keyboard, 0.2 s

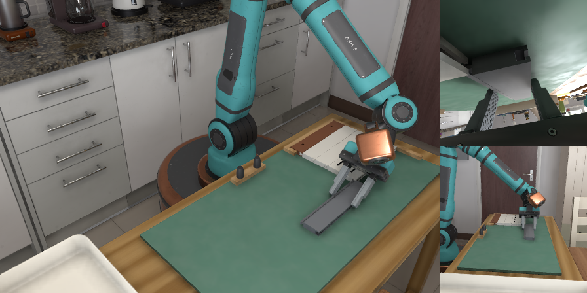R 282 608 715, -55 64 -53, 69 0 -73, 48. Camera 1377, 0 55 84, 100 1 0

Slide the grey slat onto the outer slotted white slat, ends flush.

> d3 f1 w3 x7
